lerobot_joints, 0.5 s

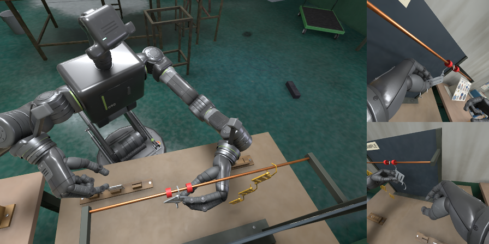R joints 118 74 -61 131 81 -79 104, 473 -224 325, 34 62 -71, 87 -49 0, 10, tips 15 29 124, 16 64 125, 7 44 74, -10 40 66, -21 39 59. L joints 86 6 -32 65 95 -57 39, 647 -101 330, -37 -91 -16, -92 38 -6, 0, tips 15 -40 125, 21 -54 126, 3 -53 126, -13 -48 122, -27 -49 110. Torso joints 128. Base. Camera 712 -201 778, -42 44 -80, 69 72 4
{"right_j1.pos": 118.0, "right_j2.pos": 74.2, "right_j3.pos": -61.3, "right_j4.pos": 130.6, "right_j5.pos": 81.4, "right_j6.pos": -78.9, "right_j7.pos": 104.1, "right_grip.pos": 10, "right_thumb_x.pos": 15.1, "right_thumb_y.pos": 29.0, "right_thumb_z.pos": 124.4, "right_index_x.pos": 15.6, "right_index_y.pos": 64.2, "right_index_z.pos": 125.0, "right_middle_x.pos": 6.6, "right_middle_y.pos": 43.6, "right_middle_z.pos": 74.4, "right_ring_x.pos": -9.7, "right_ring_y.pos": 40.2, "right_ring_z.pos": 66.0, "right_little_x.pos": -21.0, "right_little_y.pos": 39.2, "right_little_z.pos": 59.4, "left_j1.pos": 86.0, "left_j2.pos": 5.9, "left_j3.pos": -32.4, "left_j4.pos": 64.5, "left_j5.pos": 95.0, "left_j6.pos": -56.7, "left_j7.pos": 39.3, "left_grip.pos": 0, "left_thumb_x.pos": 14.8, "left_thumb_y.pos": -40.2, "left_thumb_z.pos": 125.2, "left_index_x.pos": 21.0, "left_index_y.pos": -54.5, "left_index_z.pos": 125.9, "left_middle_x.pos": 3.3, "left_middle_y.pos": -53.3, "left_middle_z.pos": 126.0, "left_ring_x.pos": -12.6, "left_ring_y.pos": -47.6, "left_ring_z.pos": 122.0, "left_little_x.pos": -27.5, "left_little_y.pos": -49.2, "left_little_z.pos": 109.7, "t1.pos": 128.4, "forward.pos": 0.0, "left.pos": 0.0, "turn_left.pos": 0.0}

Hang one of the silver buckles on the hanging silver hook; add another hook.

{"right_j1.pos": 118.0, "right_j2.pos": 74.2, "right_j3.pos": -61.3, "right_j4.pos": 130.6, "right_j5.pos": 81.4, "right_j6.pos": -78.9, "right_j7.pos": 104.1, "right_grip.pos": 11, "right_thumb_x.pos": 15.0, "right_thumb_y.pos": 29.2, "right_thumb_z.pos": 124.3, "right_index_x.pos": 15.5, "right_index_y.pos": 64.5, "right_index_z.pos": 125.0, "right_middle_x.pos": 6.5, "right_middle_y.pos": 43.5, "right_middle_z.pos": 74.4, "right_ring_x.pos": -9.8, "right_ring_y.pos": 40.2, "right_ring_z.pos": 66.0, "right_little_x.pos": -20.8, "right_little_y.pos": 39.2, "right_little_z.pos": 59.5, "left_j1.pos": 86.0, "left_j2.pos": 5.9, "left_j3.pos": -32.4, "left_j4.pos": 64.5, "left_j5.pos": 95.0, "left_j6.pos": -56.7, "left_j7.pos": 39.4, "left_grip.pos": 10, "left_thumb_x.pos": 14.7, "left_thumb_y.pos": -32.9, "left_thumb_z.pos": 125.3, "left_index_x.pos": 21.0, "left_index_y.pos": -61.5, "left_index_z.pos": 125.8, "left_middle_x.pos": 3.3, "left_middle_y.pos": -60.1, "left_middle_z.pos": 125.9, "left_ring_x.pos": -12.6, "left_ring_y.pos": -56.9, "left_ring_z.pos": 121.9, "left_little_x.pos": -27.4, "left_little_y.pos": -57.4, "left_little_z.pos": 109.6, "t1.pos": 128.5, "forward.pos": 0.0, "left.pos": 0.3, "turn_left.pos": 0.0}
